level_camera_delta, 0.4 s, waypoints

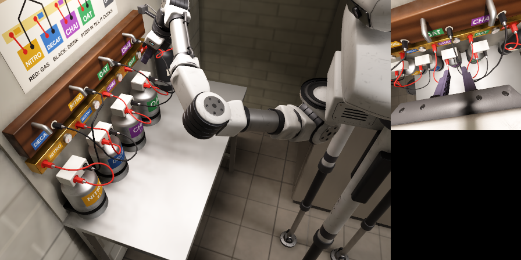R -183 545 863, -51 85 16, 33 2 95, 28. Base. Camera 987, -3 73 69, 100 4 0

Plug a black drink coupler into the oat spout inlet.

R580510470500500500514 B500500500
